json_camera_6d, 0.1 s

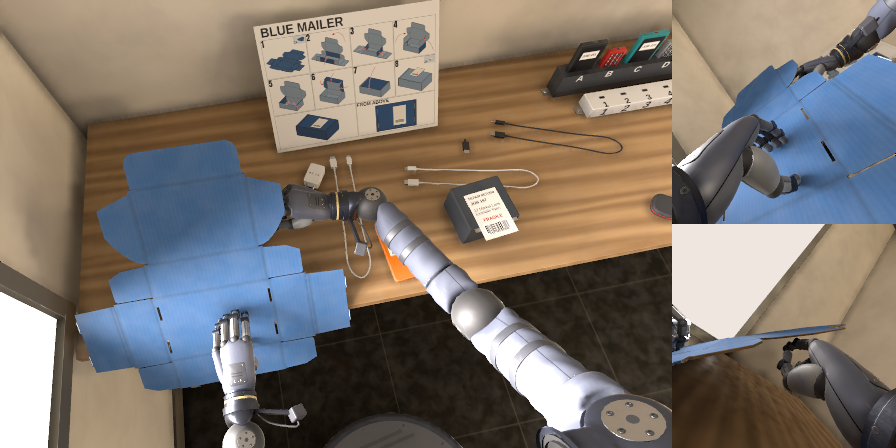R -144 -1 989, -82 32 47, -56 -32 -76, 0, tips 33 78 95, 29 110 121, 5 40 64, -10 38 59, -22 38 55. L -187 220 969, -13 -36 92, 13 92 38, 51, tips 15 -14 124, 21 -80 126, 4 -81 125, -12 -81 122, -27 -83 109. Base. Camera 1777, -1 -45 -89
{"right": {"position": [-0.144, -0.001, 0.989], "rotation": [0.091, 0.890, -0.446, -0.559, -0.325, -0.763], "gripper": 0.000, "thumb": [0.033, 0.078, 0.095], "index": [0.029, 0.110, 0.121], "middle": [0.005, 0.040, 0.064], "ring": [-0.010, 0.038, 0.059], "little": [-0.022, 0.038, 0.055]}, "left": {"position": [-0.187, 0.220, 0.969], "rotation": [0.983, -0.168, 0.071, 0.130, 0.917, 0.377], "gripper": 0.051, "thumb": [0.015, -0.014, 0.124], "index": [0.021, -0.080, 0.126], "middle": [0.004, -0.081, 0.125], "ring": [-0.012, -0.081, 0.122], "little": [-0.027, -0.083, 0.109]}, "base": [0.000, 0.000, 0.000]}

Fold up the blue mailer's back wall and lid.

{"right": {"position": [-0.153, 0.002, 0.992], "rotation": [0.096, 0.891, -0.444, -0.562, -0.319, -0.763], "gripper": 0.000, "thumb": [0.033, 0.078, 0.095], "index": [0.029, 0.109, 0.121], "middle": [0.005, 0.040, 0.064], "ring": [-0.010, 0.038, 0.059], "little": [-0.021, 0.037, 0.055]}, "left": {"position": [-0.190, 0.216, 0.976], "rotation": [0.982, -0.172, 0.075, 0.153, 0.966, 0.209], "gripper": 0.053, "thumb": [0.015, -0.013, 0.125], "index": [0.021, -0.080, 0.126], "middle": [0.004, -0.081, 0.126], "ring": [-0.012, -0.081, 0.122], "little": [-0.027, -0.083, 0.109]}, "base": [0.000, 0.000, 0.000]}
